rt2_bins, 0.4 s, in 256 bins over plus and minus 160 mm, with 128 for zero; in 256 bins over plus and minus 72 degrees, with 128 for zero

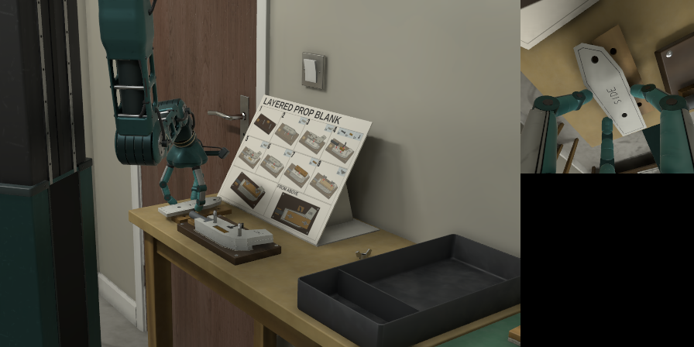R 34 398 34, 0 -1 -100, -12 -99 1, 60, tips 0 -34 151, 42 24 153, -29 17 152. Base. Camera 699 -1247 607, -27 92 -27, 96 28 1

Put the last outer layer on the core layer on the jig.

0 144 115 127 128 128 128 176 128 128 128 128 128 128 128 128 128 128 128 128
